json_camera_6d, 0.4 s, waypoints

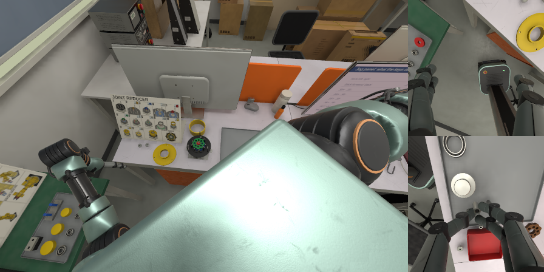R 307 87 828, -2 43 90, 9 -90 43, 0, tips 0 -9 146, 12 11 148, -12 5 144. L -431 168 644, 0 50 87, 88 -41 23, 126, tips 0 75 145, 12 -74 147, -12 -74 147. Base. Camera 886, 0 -49 -87
{"right": {"position": [0.307, 0.087, 0.828], "rotation": [-0.996, -0.089, 0.025, 0.091, -0.899, 0.428], "gripper": 0.000, "thumb": [0.000, -0.009, 0.146], "index": [0.012, 0.011, 0.148], "middle": [-0.012, 0.005, 0.144]}, "left": {"position": [-0.431, 0.168, 0.644], "rotation": [-0.468, -0.767, 0.438, 0.884, -0.407, 0.230], "gripper": 0.126, "thumb": [0.000, 0.075, 0.145], "index": [0.012, -0.074, 0.147], "middle": [-0.012, -0.074, 0.147]}, "base": [0.000, 0.000, 0.000]}

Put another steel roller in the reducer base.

{"right": {"position": [0.171, 0.058, 0.791], "rotation": [-0.966, -0.240, 0.099, 0.260, -0.876, 0.405], "gripper": 0.000, "thumb": [0.000, -0.004, 0.144], "index": [0.012, 0.003, 0.145], "middle": [-0.012, 0.006, 0.145]}, "left": {"position": [-0.431, 0.169, 0.644], "rotation": [-0.468, -0.767, 0.439, 0.884, -0.408, 0.229], "gripper": 0.126, "thumb": [0.000, 0.075, 0.145], "index": [0.012, -0.074, 0.147], "middle": [-0.012, -0.074, 0.147]}, "base": [0.000, 0.000, 0.000]}
